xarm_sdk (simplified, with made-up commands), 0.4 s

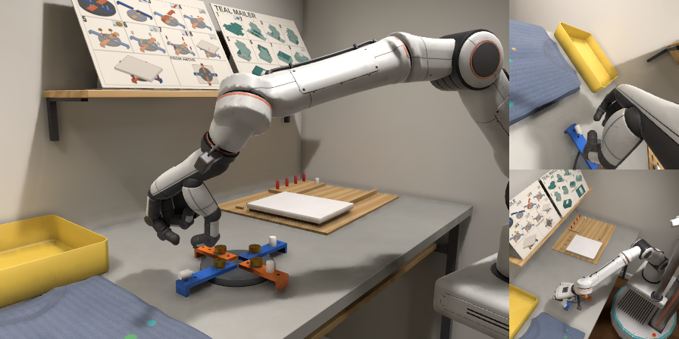R 390 656 86, 10 -17 -98, 86 51 -1, 12, tips 24 43 154, 24 91 157, 9 62 105, -14 57 94, -30 55 84. Base. Camera -278 972 358, 81 -56 -18, -57 -82 0
arm.set_servo_cartesian([390.0, 656.3, 86.0, -179.7, 11.4, 120.9])
arm.set_gripper_position(75)
arm.move_thumb(24.3, 43.2, 154.2)
arm.move_index(24.5, 91.2, 156.5)
arm.move_middle(8.6, 61.9, 105.1)
arm.move_ring(-14.0, 57.0, 93.9)
arm.move_little(-30.1, 55.2, 84.5)
base.move(0.0, 0.0, 0.0)

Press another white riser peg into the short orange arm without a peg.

arm.set_servo_cartesian([389.0, 652.6, 71.6, -179.9, 15.2, 97.6])
arm.set_gripper_position(72)
arm.move_thumb(24.4, 43.1, 154.3)
arm.move_index(24.2, 90.8, 156.3)
arm.move_middle(8.3, 61.5, 104.9)
arm.move_ring(-14.1, 56.9, 93.5)
arm.move_little(-30.5, 55.7, 84.3)
